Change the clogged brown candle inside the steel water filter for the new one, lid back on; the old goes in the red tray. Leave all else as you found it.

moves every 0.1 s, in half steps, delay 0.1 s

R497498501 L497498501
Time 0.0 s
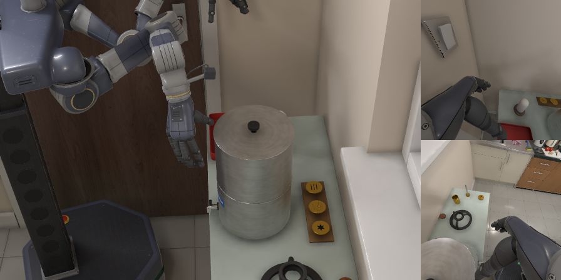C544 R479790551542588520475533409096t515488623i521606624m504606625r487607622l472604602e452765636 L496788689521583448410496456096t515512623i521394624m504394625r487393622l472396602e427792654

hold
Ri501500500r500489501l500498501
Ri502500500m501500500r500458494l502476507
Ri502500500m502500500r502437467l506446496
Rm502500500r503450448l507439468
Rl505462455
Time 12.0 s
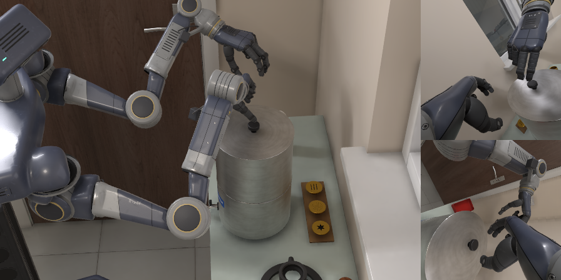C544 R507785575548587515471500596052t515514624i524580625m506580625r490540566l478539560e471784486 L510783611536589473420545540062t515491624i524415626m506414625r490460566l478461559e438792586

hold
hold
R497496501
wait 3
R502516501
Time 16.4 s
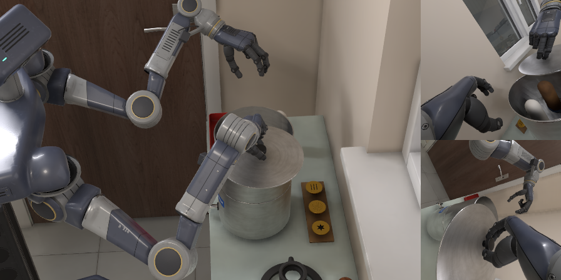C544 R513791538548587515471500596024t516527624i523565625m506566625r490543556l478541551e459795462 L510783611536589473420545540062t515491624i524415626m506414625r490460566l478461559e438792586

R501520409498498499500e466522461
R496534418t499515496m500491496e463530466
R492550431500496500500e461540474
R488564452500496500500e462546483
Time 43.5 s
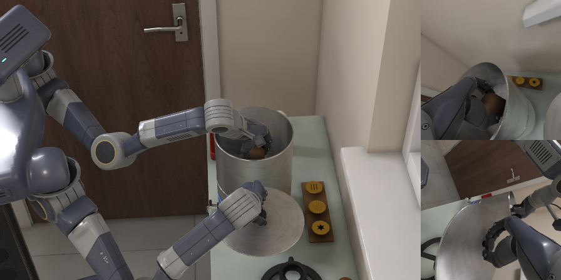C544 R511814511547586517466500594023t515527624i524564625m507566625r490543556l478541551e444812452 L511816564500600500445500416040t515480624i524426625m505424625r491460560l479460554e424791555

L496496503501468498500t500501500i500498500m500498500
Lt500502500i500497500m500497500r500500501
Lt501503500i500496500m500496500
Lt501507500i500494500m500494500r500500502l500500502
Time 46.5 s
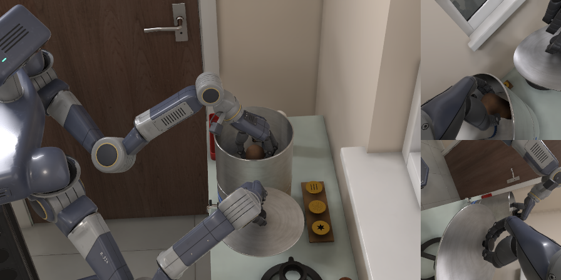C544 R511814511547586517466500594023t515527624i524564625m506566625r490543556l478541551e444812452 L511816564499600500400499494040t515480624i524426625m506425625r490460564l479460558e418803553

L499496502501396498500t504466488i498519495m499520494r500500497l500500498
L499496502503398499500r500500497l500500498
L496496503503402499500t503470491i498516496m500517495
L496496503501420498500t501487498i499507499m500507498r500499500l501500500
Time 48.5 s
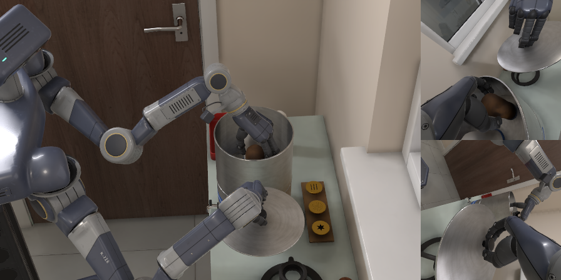C544 R511814512547587517466500594023t515527624i524564624m506566625r490543556l478541551e444811452 L511816564500600500415500553047t515485624i524423625m507423625r490460566l478460559e425799559

L496498500500424500500t500492499i499501500m500500499r500499499
L496498500500404500500t502478495i499507498m499506497r500499498l501500498
L496498500501398498500t504466490i498515497m499513495r500500497
L497498501501396498500t505467489i498516496m499515495r500500497l501499497
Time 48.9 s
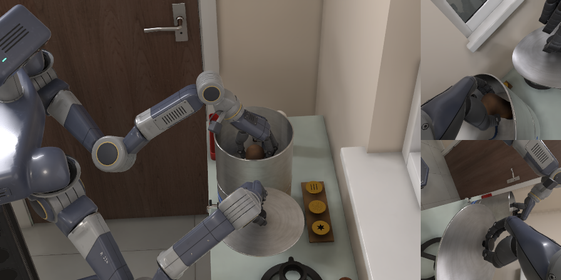C544 R511814511547586517466500594023t515527624i524564624m506566625r490543556l478541551e444812452 L511816564499600500400499498041t514481624i524425625m506425625r490459564l479460558e418802552

L500498500501394498500t505465488i498520495m500519494r500500497e504474491
L500496500503396499500i498521495r500500497l500500498
L499496502503402499500t504467490i498519496m500517495l500500498
L499496502501416498500t502484497i499509499m500509498r500500499l500500499
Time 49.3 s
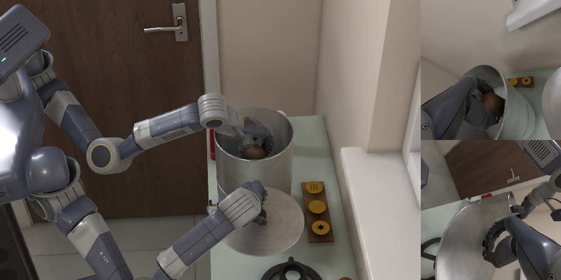C544 R511814511547586517466500594023t515527624i524564624m506566625r490543556l478541551e444811452 L511816564500600500430500429039t515480624i524425625m506425625r490460561l479460555e421795553

L496496503501438498500t501500500i500499500m499500500r500500502l500500501
L496496503501468498500t500501500i500498500m500498500r500500502
L496498503500496500500t500502500i500497500m500497500
L497498501500528500500t500503500i499496500m500496500
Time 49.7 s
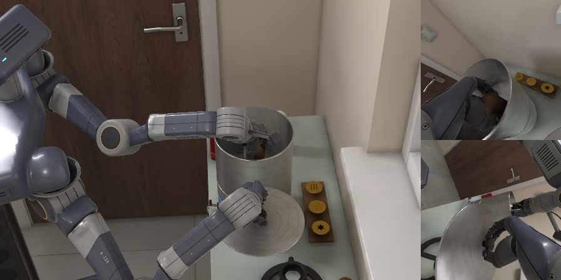C544 R511814511547587517466500594023t515527624i524564624m506566625r490543556l478541551e444811452 L511816564500600500460500408044t514482624i524423625m505423625r491460562l479460556e426788556

L496498500500560500500t501507500i500494500m500494500r500500501l500500501
L495498502500580500500i500497500m500496500r500500502l500500502e461556474
L496498504500590500500t500504500i500498500m501498500l500501503
L496500503500596500500t500501500r500500502
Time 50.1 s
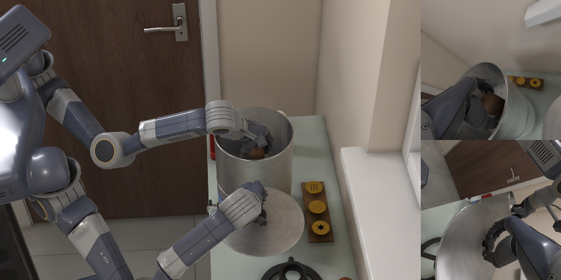C544 R511814511547586517466500594023t515527624i524564624m506566625r490543556l478541551e444812452 L511816563500600499423500436055t515489624i524418625m506418625r491460563l478460557e418799551

L496500503502598501500r500500502
L496500503502598501500
L496498503500600500500e523488521
L496498503498596499500
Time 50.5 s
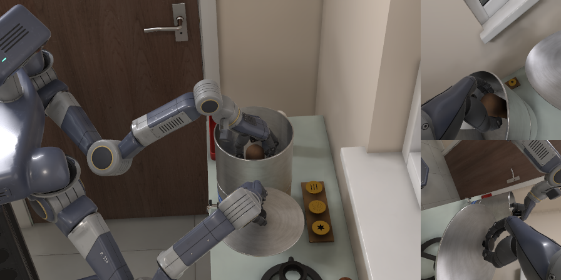C544 R511814511547587517466500594023t515527624i524564624m506566625r490543556l478541551e444811452 L511816564499600500400499505056t515489624i524418625m506418625r491460565l478461559e420800554

L496498503498584499500
L497498501500562500500
L497496501500532500500
hold
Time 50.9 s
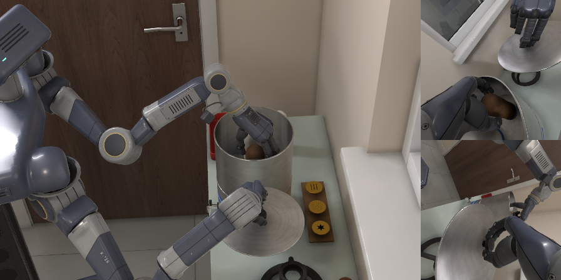C544 R511814511547587517466500594023t515527624i524564624m506566625r490543556l478541551e444811452 L511815564500600500417500556056t515489624i524418625m506418625r491460565l478461559e426797560

hold
L496500500500486500500t500496500i500503500m500503500r499500501
L496500500500470500500t500488500i500512500m500511500
L497500501501440498500t500488500i500512500m500512500e471514468
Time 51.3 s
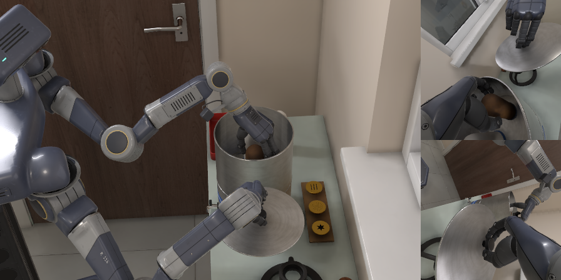C544 R511814511547586517466500594023t515527624i524564624m506566625r490543556l478541551e443812452 L511816564500600500414500551052t515487624i524420625m506420625r490460566l478461559e424798558

L496498503501414498500t500497500i500501500m500501500
L496496500500402500500t501486497i499503499m500504498r500500498l501500499
L497498501500396500500t503472493i498511497m499511496r500500497l501500497
L497496501501394498500t504466489i498517496m499517494
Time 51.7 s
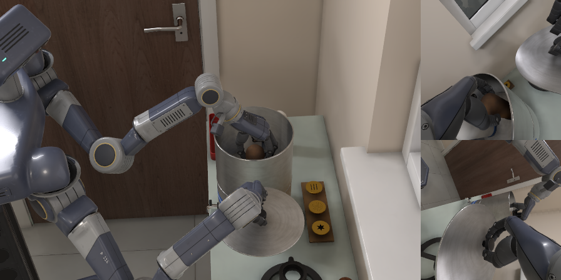C544 R511814511547587517466500594023t515527624i524564624m506566625r490543556l478541551e444811452 L511816564499600500401499490040t514480624i524425625m506424625r490460565l479461559e417801551

L497496501501396498500r500500497l501500497
L498496504501400498500t504466488i498520495m500520493r500500497
L498494504501406498500l501499498
L496494503501426498500r500500497l500500498
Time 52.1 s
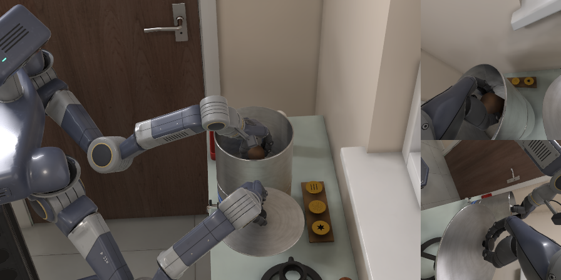C544 R511814511547587517466500594023t515527624i524564624m506566625r490543556l478541551e444811452 L511816563500600500435500424038t515479624i524426625m506425625r490460561l479461555e422793553

L496494503501448498500l500500498
L496494503500472500500
L496492504t503467489i498518496m500518494r500499498l500499498
L496492504
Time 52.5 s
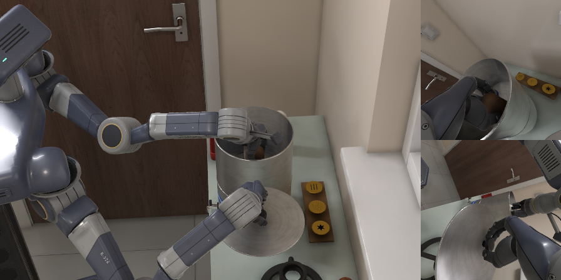C544 R511814511547587517466500594023t515527624i524564624m506566625r490543556l478541551e444811452 L511815564500600500464500407038t515479624i524426625m506426625r490460559l479460553e427785557

L496492500t503468490m500517495r500499498
Lt502469490i498517496r500499499l500499499
Lt502470491
Li498516496m499516495r500499499
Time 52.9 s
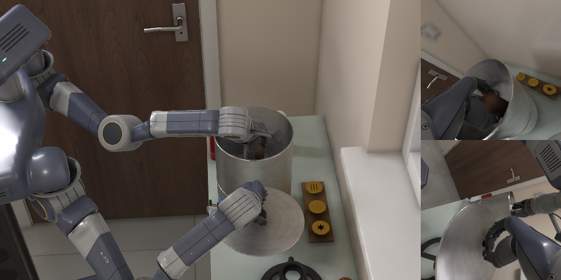C544 R511814511547587517466500594023t515527624i524564624m506566625r490543556l478541551e444811452 L511814564500600500463500407038t515479624i524426625m506425625r490459557l478459551e427785557

Lt502471491r500499499
Lt502472492i498515497r500499499
Lr499498499
hold
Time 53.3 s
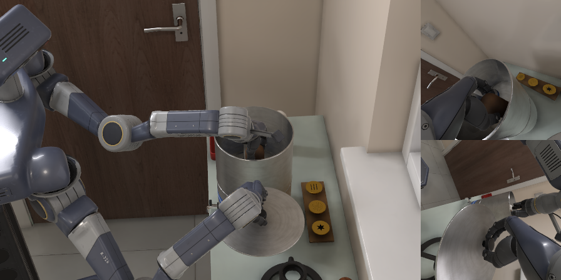C544 R511814511547587517466500594023t515527624i524564624m506566625r490543556l478541551e444811452 L511815564500600500463500407038t515479624i524426625m506426625r490458556l478459551e427785557

Lm500515495e505504512
L496486503
L496470504500502500500
L494446504500510500500
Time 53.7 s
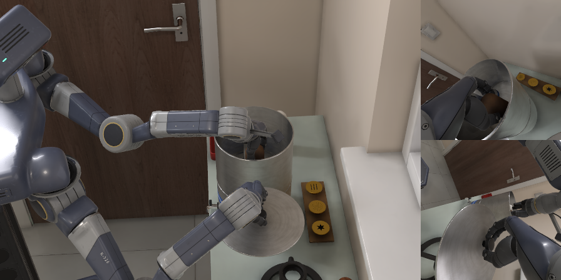C544 R511814511547587517466500594023t515527624i524564624m506566625r490543556l478541551e444812452 L511813564500600500463500407038t515480624i524426625m506426625r489457556l478459551e428785558

L494428504500520500500
L495408502498528499500
L496396504500534500500e496456494
L495390506500538500500
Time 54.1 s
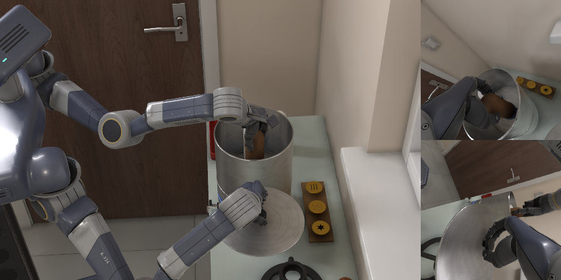C544 R511814511547587517466500594023t515527624i524564624m506566625r490543556l478541551e444812452 L511796564500600500448500415038t515480624i524426625m506426625r489457556l478459551e427778556

L495390506500538500500
L493398519504536502500
L488414537509534504500
L484440559515530510500
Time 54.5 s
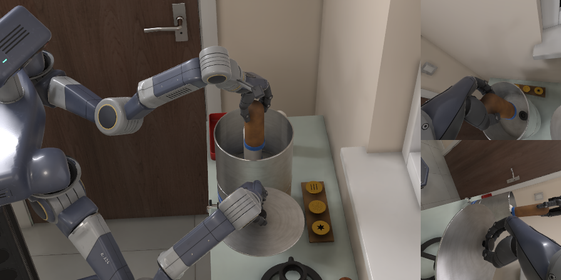C544 R511814511547586517466500594023t515527624i524564624m506566625r490543556l478541551e444812452 L510774567499600502426501433038t515480624i524426625m506426625r489457556l478459551e428768558

L480470580522524513500
L478494594526518515500e513524518
L475510599530514517500e511538514
L473514603532512516500e513542515
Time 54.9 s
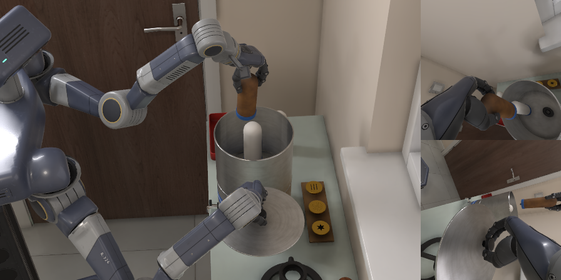C544 R511814511547587517466500594023t515527624i524564624m506566625r490543556l478541551e444811452 L506769585490598520416503446038t515480624i524426625m506426625r489457556l478459551e430772562

L474514601530512515500t502473492
L472516600530514515500
L472522600530514517500
L473530598530514517500
